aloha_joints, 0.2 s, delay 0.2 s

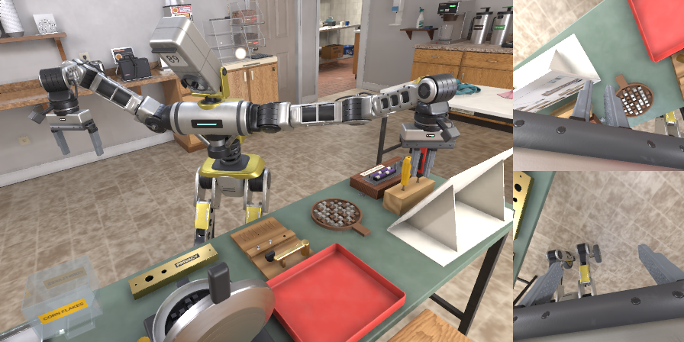R joints -19 132 37 100 -49 93 -148, 385 -295 335, 0 0 -100, 0 -100 0, 110. L joints 128 79 -101 54 79 -115 -29, 333 655 276, 1 0 -100, 0 -100 0, 18. Torso joints 309. Base. Camera 1079 421 671, -85 -22 -47, -21 97 -8
[2.238, 1.382, -1.766, 0.934, 1.382, -2.005, -0.501, 0.16, -0.328, 2.311, 0.647, 1.743, -0.853, 1.622, -2.585, 1.00, 0.309, 0.000, 0.000, 0.000]

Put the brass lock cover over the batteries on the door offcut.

[2.202, 1.423, -1.738, 1.144, 1.455, -2.018, -0.361, 0.16, -0.328, 2.311, 0.646, 1.743, -0.853, 1.622, -2.585, 1.00, 0.309, 0.000, 0.000, 0.000]
